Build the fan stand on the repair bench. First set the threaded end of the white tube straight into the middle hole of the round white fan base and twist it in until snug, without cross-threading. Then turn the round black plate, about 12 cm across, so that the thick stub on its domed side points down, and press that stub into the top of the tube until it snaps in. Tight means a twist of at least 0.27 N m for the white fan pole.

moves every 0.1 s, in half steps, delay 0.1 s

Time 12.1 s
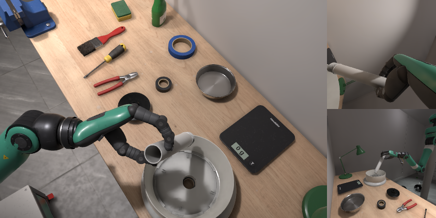C560 R504631298582537456557439555033t521531653i530584654m505584654

R523484481482466498500
R525484483482466498500
R524486485479468499500
R526486486477466499500
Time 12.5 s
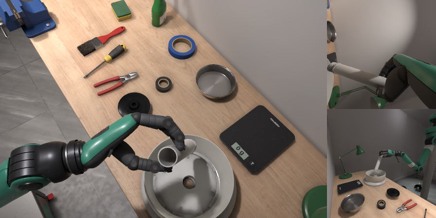C560 R509627295591530472540450577033t521531653i530585654m505584654

R527484488475460498500
R529484491473456499500
R525484494470454500500
R523484495470454500500
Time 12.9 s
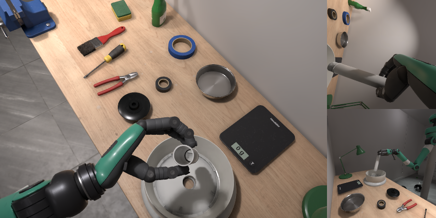C560 R515624294597525495513468594033t521531653i530585654m505584654

R520486498470454500500
R518492502470452500500
R515504505470454500500
R514518509474456502500
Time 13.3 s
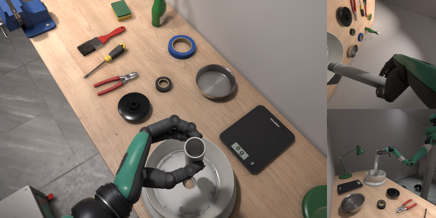C560 R520622295594526523479491597033t521531653i530585654m505584654

R513532513480460504500
R512544515481464506500
R510552520481466506500
R511556523483466507500
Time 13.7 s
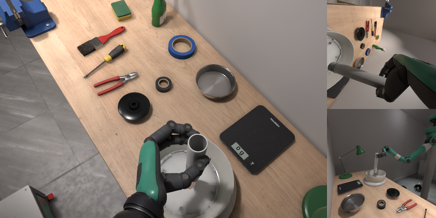C560 R522630299583534545451505587033t521531653i530585654m505584654

R509556522483466507500
R506548519484470505500
R504536514489478502500
R502522507493486502500
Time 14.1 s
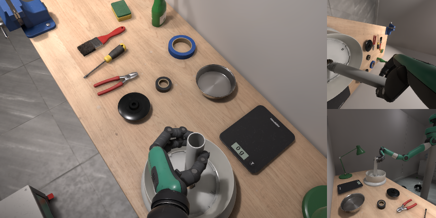C560 R523642304569542559431512571033t521531653i530585654m505584654

R499508504
R499502502497500501500
hold
hold
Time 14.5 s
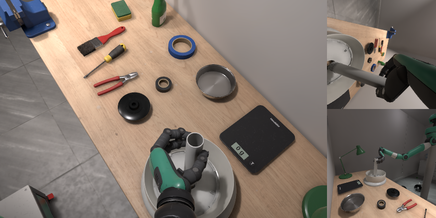C560 R523645305566544561428513568033t521531653i530585654m505584654

R505506497497500503500
R510514497494500504500
R507514498
R502510501498500499500
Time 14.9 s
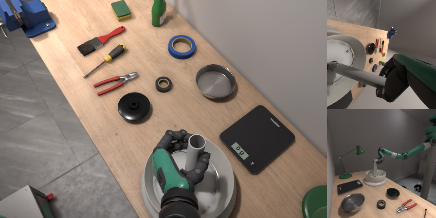C560 R524647304565547560428514568033t521531653i530585654m505584654

R499508504
R497504508
R497502509
R497500509
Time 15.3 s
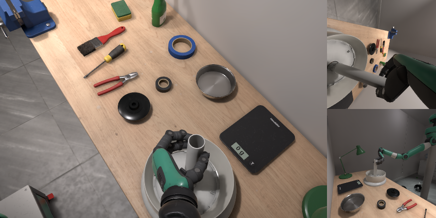C560 R524648305565547560428514568033t521531653i530585654m505584654

R499500504502500501500
R502500494504500501500
R506500483509500503500
R506500475513500504500
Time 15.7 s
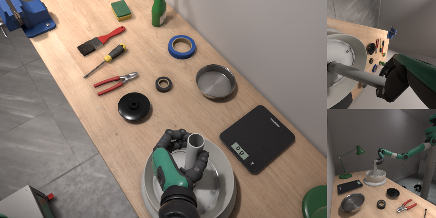C560 R524648305565546561428512568033t521531653i530585654m505584654

R508500469515500505500
R508502469515500505500
R508502475511500504500
R506502483
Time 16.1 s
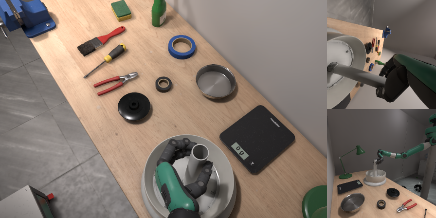C560 R526649299563541566427502569033t521530653i530584654m505583653

R501502490502502501500
R500504494
hold
hold
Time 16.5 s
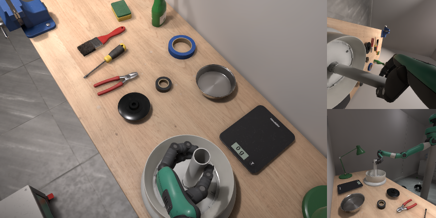C560 R526649298563540566427500569033t521531652i530585654m505584654

R500504500498506499500
R497504501498514499500
R497506503500530500500
R496506507500542500500
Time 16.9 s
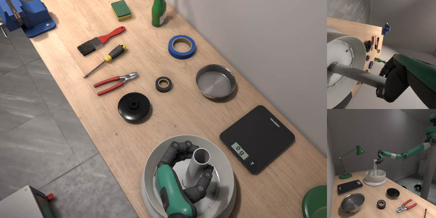C560 R526649298568541561433500574033t521531652i529585654m505584654

R493506508498552499500t504529492i500479494m501490497
R492506510498564499500
R494506513501574498500
R496506513501574498500
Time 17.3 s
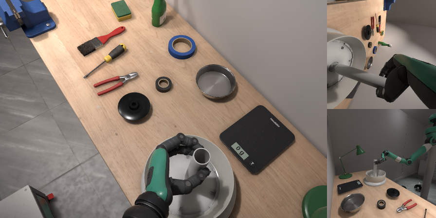C560 R526649298587541526471501596033t521531653i530585654m506583654

R496506513501572498500
R498506512501566498500
R499504510499560497500
R499504510498558499500
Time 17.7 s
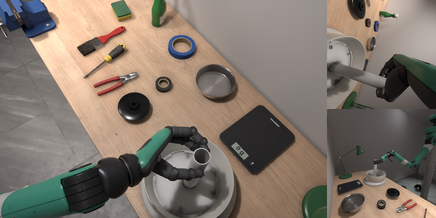C560 R526649299589541480522500598033t520531653i530584654m506583654

R499504510498554499500
R501504511498554499500
R503504510498556499500
R503506510500562500500
